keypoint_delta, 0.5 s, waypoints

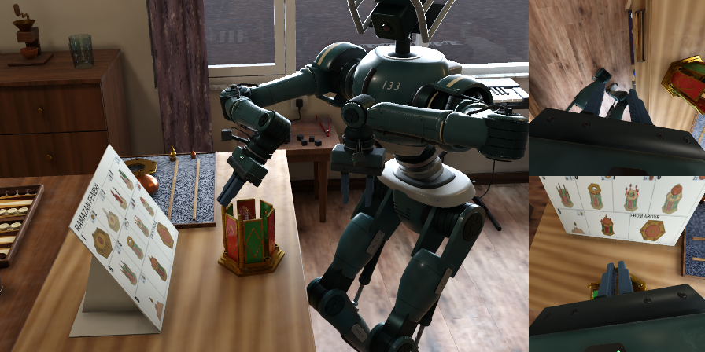R -117 706 1393, -59 77 -24, -39 -1 92, 7. L 187 683 1331, 0 100 0, -94 0 33, 40. Base. Camera 880, -1 42 91, 100 3 0

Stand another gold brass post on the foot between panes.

R500512500497499506502499494 L500500500 B500500500
